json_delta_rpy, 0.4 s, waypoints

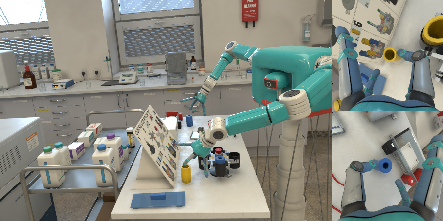R 326 -564 109, 60 -11 -79, -17 -98 1, 57, tips 0 -35 123, 96 0 109, 0 35 123, -96 0 108. L 645 131 108, 37 -53 -76, -82 -57 0, 58, tips 0 36 123, 93 0 112, 0 -35 123, -93 0 111. Base. Camera 1091 1239 679, -30 -91 -28, -94 33 -8

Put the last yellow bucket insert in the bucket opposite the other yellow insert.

{"right": {"position": {"x": -0.1, "y": 0.0, "z": 0.1}, "thumb": {"thumb_x": 0.0, "thumb_y": 0.7, "thumb_z": 0.0}, "index": {"index_x": -0.4, "index_y": 0.0, "index_z": 0.1}, "middle": {"middle_x": 0.0, "middle_y": -0.4, "middle_z": -0.1}, "ring": {"ring_x": -0.1, "ring_y": 0.0, "ring_z": -0.1}}, "left": {"position": {"x": 8.4, "y": -15.7, "z": -29.0}, "rotation": {"roll": 0.1, "pitch": -0.4, "yaw": 0.0}, "thumb": {"thumb_x": 0.0, "thumb_y": 0.2, "thumb_z": 0.0}, "index": {"index_x": 3.5, "index_y": 0.0, "index_z": -3.4}, "middle": {"middle_x": 0.0, "middle_y": -0.4, "middle_z": -0.1}, "ring": {"ring_x": -3.2, "ring_y": 0.0, "ring_z": -3.1}}, "base": {"forward": 0.2, "left": 0.0, "turn_left": 0.0}}
